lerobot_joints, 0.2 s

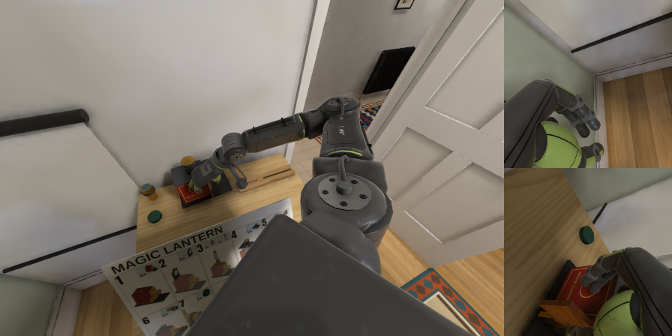R joints 74 77 -93 123 64 -38 -16, 439 -273 909, 31 -20 -93, 44 90 -4, 49, tips 15 15 125, 24 79 126, 7 79 126, -10 40 66, -21 40 59. L joints 63 86 -64 105 82 -63 15, 444 427 985, -17 1 -98, -98 9 17, 13, tips 15 -33 124, 24 -61 125, 6 -60 125, -10 -40 66, -22 -39 60. Torso joints 445. Base. Head -52 47. Camera 84 -76 1414, 41 -53 -74, -79 -61 0
{"right_j1.pos": 74.4, "right_j2.pos": 76.6, "right_j3.pos": -93.1, "right_j4.pos": 123.3, "right_j5.pos": 63.5, "right_j6.pos": -38.4, "right_j7.pos": -15.9, "right_grip.pos": 51, "right_thumb_x.pos": 15.1, "right_thumb_y.pos": 15.4, "right_thumb_z.pos": 125.2, "right_index_x.pos": 23.7, "right_index_y.pos": 79.5, "right_index_z.pos": 126.3, "right_middle_x.pos": 6.8, "right_middle_y.pos": 79.2, "right_middle_z.pos": 125.9, "right_ring_x.pos": -9.9, "right_ring_y.pos": 40.3, "right_ring_z.pos": 65.5, "right_little_x.pos": -21.0, "right_little_y.pos": 39.6, "right_little_z.pos": 59.2, "left_j1.pos": 63.2, "left_j2.pos": 86.1, "left_j3.pos": -63.6, "left_j4.pos": 104.9, "left_j5.pos": 82.3, "left_j6.pos": -63.0, "left_j7.pos": 14.6, "left_grip.pos": 13, "left_thumb_x.pos": 15.2, "left_thumb_y.pos": -32.9, "left_thumb_z.pos": 124.4, "left_index_x.pos": 23.8, "left_index_y.pos": -60.6, "left_index_z.pos": 124.9, "left_middle_x.pos": 6.2, "left_middle_y.pos": -60.3, "left_middle_z.pos": 124.8, "left_ring_x.pos": -10.0, "left_ring_y.pos": -40.1, "left_ring_z.pos": 65.8, "left_little_x.pos": -21.5, "left_little_y.pos": -38.5, "left_little_z.pos": 59.8, "t1.pos": 445.1, "forward.pos": 0.0, "left.pos": 0.0, "turn_left.pos": 0.0, "pan.pos": -52.5, "tilt.pos": 47.0}

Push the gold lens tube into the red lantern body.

{"right_j1.pos": 83.1, "right_j2.pos": 75.7, "right_j3.pos": -96.9, "right_j4.pos": 126.0, "right_j5.pos": 65.1, "right_j6.pos": -44.2, "right_j7.pos": -7.4, "right_grip.pos": 87, "right_thumb_x.pos": 15.1, "right_thumb_y.pos": -2.4, "right_thumb_z.pos": 124.8, "right_index_x.pos": 23.6, "right_index_y.pos": 95.4, "right_index_z.pos": 125.4, "right_middle_x.pos": 6.7, "right_middle_y.pos": 96.3, "right_middle_z.pos": 125.5, "right_ring_x.pos": -9.9, "right_ring_y.pos": 40.2, "right_ring_z.pos": 65.4, "right_little_x.pos": -21.1, "right_little_y.pos": 39.6, "right_little_z.pos": 58.9, "left_j1.pos": 63.6, "left_j2.pos": 86.0, "left_j3.pos": -63.3, "left_j4.pos": 104.8, "left_j5.pos": 82.6, "left_j6.pos": -63.6, "left_j7.pos": 14.5, "left_grip.pos": 13, "left_thumb_x.pos": 15.2, "left_thumb_y.pos": -32.7, "left_thumb_z.pos": 124.2, "left_index_x.pos": 23.6, "left_index_y.pos": -61.4, "left_index_z.pos": 124.9, "left_middle_x.pos": 6.2, "left_middle_y.pos": -60.4, "left_middle_z.pos": 124.7, "left_ring_x.pos": -10.1, "left_ring_y.pos": -40.0, "left_ring_z.pos": 65.5, "left_little_x.pos": -21.3, "left_little_y.pos": -38.5, "left_little_z.pos": 59.7, "t1.pos": 441.4, "forward.pos": 0.1, "left.pos": 0.0, "turn_left.pos": 0.0, "pan.pos": -52.4, "tilt.pos": 47.0}
